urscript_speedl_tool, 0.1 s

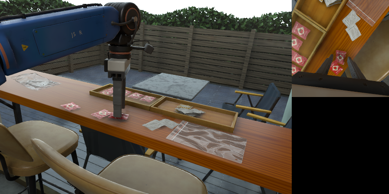R -70 273 620, 0 100 -1, -4 -1 -100, 59. Camera 304, 2 34 94, 100 -6 0

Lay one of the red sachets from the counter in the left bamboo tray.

speedl(in_tool([0.001, 0.002, 0.041, 0.00, 0.00, 0.00]), a=5)
rq_move(137)
